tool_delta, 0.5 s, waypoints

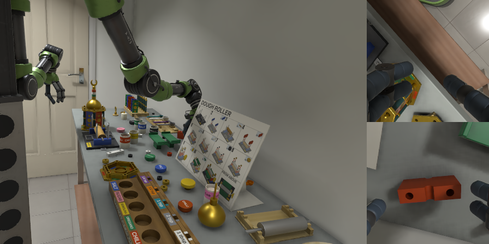R 97 389 1169, -1 100 0, -75 0 66, 89, tips 0 -54 145, 12 53 147, -12 53 147. L -629 304 1306, 31 94 -14, -85 34 40, 32, tips 0 25 145, 12 -24 147, -12 -24 147. Base. Camera 456, 3 26 96, 100 -10 0

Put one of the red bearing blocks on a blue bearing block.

R500501526501499500501t500500500i500500500m500500500 L500500500500500500499t500499500i500500500m500500500 B500500500
